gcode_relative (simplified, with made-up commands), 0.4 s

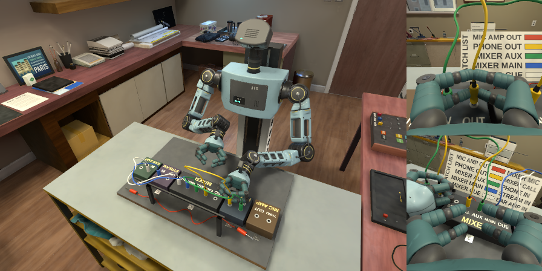R 572 6 132, 94 20 -28, 27 -94 23, 22, tips 19 -19 109, 19 19 109, -19 19 109, -19 -19 109. L 671 137 108, 100 -1 -3, -1 -100 -1, 0, tips 19 4 106, 19 -6 107, -19 -12 107, -19 12 107. Base. Camera 1132 319 777, -68 -40 -61, -48 88 -4

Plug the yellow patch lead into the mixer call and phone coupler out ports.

T1 G91 G1 X0.0 Y0.0 Z0.0 A0.0 B0.0 C0.0 S21.6
T2 G91 G1 X-0.5 Y-0.2 Z-10.9
